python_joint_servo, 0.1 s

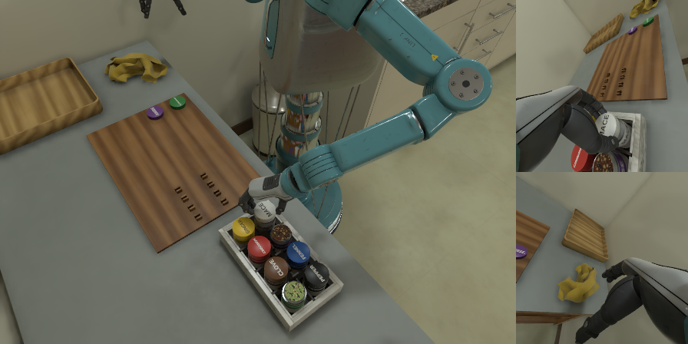R joints 16 21 -12 130 14 -100 22, 429 -228 210, 0 0 -100, 100 0 0, 96, tips 15 -12 123, 21 106 124, 4 106 125. L joints -64 39 41 118 81 -39 -40, 193 469 95, 0 0 -100, -96 27 0, 44, tips 15 -16 124, 21 -75 126, 4 -76 125. Torso joints 402. Base. Camera 266 938 841, -7 -61 -79, -99 12 0
right.servo_j([0.274, 0.368, -0.205, 2.269, 0.240, -1.749, 0.393])
right.gripper.move(0.096)
right.move_thumb(0.015, -0.012, 0.123)
right.move_index(0.021, 0.106, 0.124)
right.move_middle(0.004, 0.106, 0.125)
left.servo_j([-1.113, 0.681, 0.722, 2.061, 1.417, -0.679, -0.695])
left.gripper.move(0.044)
left.move_thumb(0.015, -0.016, 0.124)
left.move_index(0.021, -0.075, 0.126)
left.move_middle(0.004, -0.076, 0.125)
torso.move(0.402)
base.move(0.000, 0.000, 0.000)

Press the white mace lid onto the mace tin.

right.servo_j([0.274, 0.368, -0.205, 2.268, 0.240, -1.748, 0.393])
left.servo_j([-1.054, 0.640, 0.698, 2.037, 1.401, -0.709, -0.733])
left.gripper.move(0.029)
left.move_thumb(0.017, -0.038, 0.120)
left.move_index(0.020, -0.061, 0.123)
left.move_middle(0.004, -0.068, 0.123)
